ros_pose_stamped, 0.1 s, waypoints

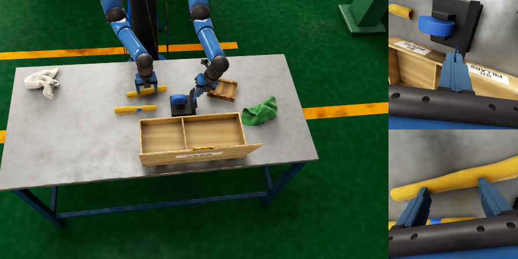R 527 -49 895, 0 0 -100, -5 100 0, 78. L 661 183 1014, -2 -36 -93, 6 93 -36, 1. Base. Camera 1534 -88 2312, -46 15 -88, 18 98 8
right_pose: {position: {x: 0.5269, y: -0.0492, z: 0.8946}, orientation: {x: 0.025, y: -1.000, z: 0.002, w: 0.001}}
right_gripper: {position: 0.0778}
left_pose: {position: {x: 0.6615, y: 0.1827, z: 1.0136}, orientation: {x: -0.030, y: -0.983, z: 0.183, w: 0.006}}
left_gripper: {position: 0.0014}
base: {forward: 0.0000, left: 0.0000, turn_left: 0.000}

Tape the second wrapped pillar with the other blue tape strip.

right_pose: {position: {x: 0.5267, y: -0.0494, z: 0.8924}, orientation: {x: 0.025, y: -1.000, z: 0.000, w: 0.001}}
left_pose: {position: {x: 0.6620, y: 0.1827, z: 1.0144}, orientation: {x: -0.030, y: -0.983, z: 0.184, w: 0.007}}
left_gripper: {position: 0.0001}
base: {forward: 0.0000, left: -0.0006, turn_left: -0.001}
